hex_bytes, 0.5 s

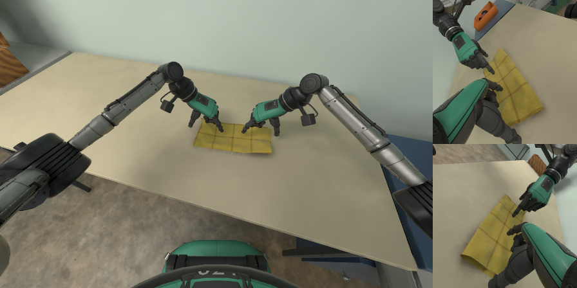R 156 442 369, 6 100 3, -99 5 16, 71, tips 15 -12 123, 15 105 124, 6 43 74, -10 40 66, -22 39 60. L -38 443 394, -6 100 5, -99 -7 15, 72, tips 15 12 123, 15 -106 124, 6 -44 74, -10 -41 65, -21 -40 59. Base. Head 0 45. Camera 1253, 0 81 58, 100 0 0

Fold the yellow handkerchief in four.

80787F7F38008008004278008008008008008008008008008008008008008008008077A77FA800800800420800800800800800800800800800800800800800800800800800800800800
